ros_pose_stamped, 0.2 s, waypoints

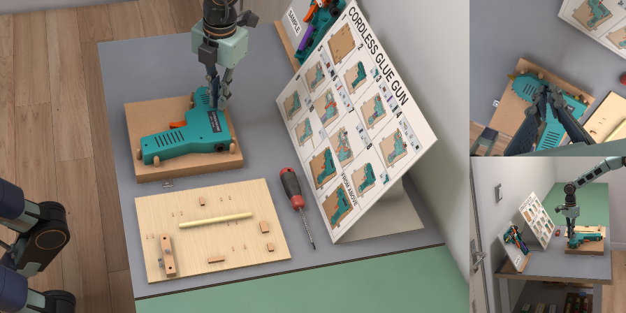R 574 9 903, 0 0 -100, 69 -72 0, 7. Base. Camera 338 -1027 1880, 17 66 -73, 97 -23 3
pose: {position: {x: 0.5737, y: 0.0090, z: 0.9029}, orientation: {x: -0.928, y: -0.374, z: -0.001, w: 0.002}}
gripper: {position: 0.0069}
base: {forward: 0.0000, left: 0.0000, turn_left: 0.000}

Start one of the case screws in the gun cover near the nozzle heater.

pose: {position: {x: 0.5745, y: 0.0090, z: 0.9020}, orientation: {x: -0.939, y: -0.345, z: -0.001, w: 0.002}}
gripper: {position: 0.0046}
base: {forward: 0.0001, left: 0.0001, turn_left: 0.000}
